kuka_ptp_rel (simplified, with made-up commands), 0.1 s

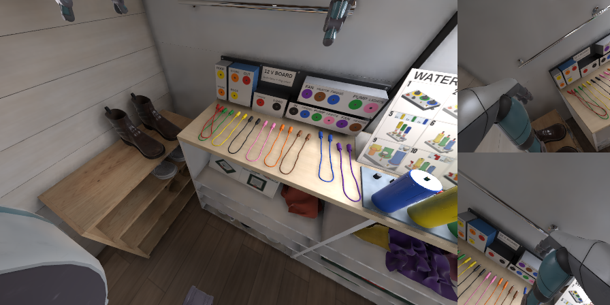R joints 142 28 -75 100 72 -98 68, 760 12 355, 0 0 -100, 100 0 0, 119, tips 21 -14 152, 30 130 154, 6 130 155. L joints 46 94 28 106 93 -90 17, 582 570 384, 0 0 -100, -100 0 0, 119, tips 21 14 152, 30 -130 154, 6 -130 154. Torso joints 288. Base. Head 26 49. Camera 247 34 434, 59 28 -75, 43 -90 0

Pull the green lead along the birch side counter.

R: PTP_REL {A1 -0.08, A2 0.07, A3 -0.02, A4 -0.09, A5 -0.02, A6 0.10, A7 -0.12}
L: PTP_REL {A1 -0.21, A2 0.29, A3 -0.10, A4 -0.03, A5 0.14, A6 0.31, A7 0.07}
SET_base({forward -5.3, left 10.1, turn_left 0.84})
